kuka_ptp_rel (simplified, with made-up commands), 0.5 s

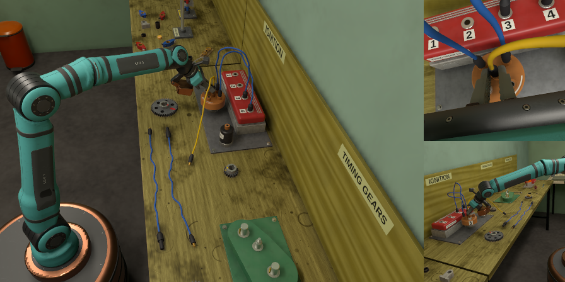R joints -34 9 95 -34 44 -128, 776 381 962, 68 0 -74, 0 -100 1, 15. Camera 513 -836 1884, 16 69 -71, 98 -19 3

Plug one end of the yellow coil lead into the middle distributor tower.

PTP_REL {A1 0.07, A2 0.29, A3 0.08, A4 -0.01, A5 -0.14, A6 0.07}
GRIP(0.0)
